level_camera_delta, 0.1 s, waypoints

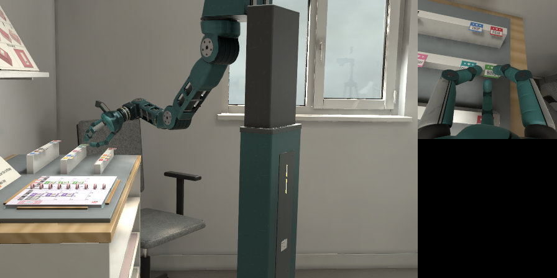R -472 258 2023, -77 63 -6, 14 27 95, 25, tips 0 -21 153, 18 10 152, -18 11 153. Base. Camera 1205, 0 12 99, 100 -2 0

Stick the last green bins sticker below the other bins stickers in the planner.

R498509499500500499501t500500500i500500500m500500500 B500500500
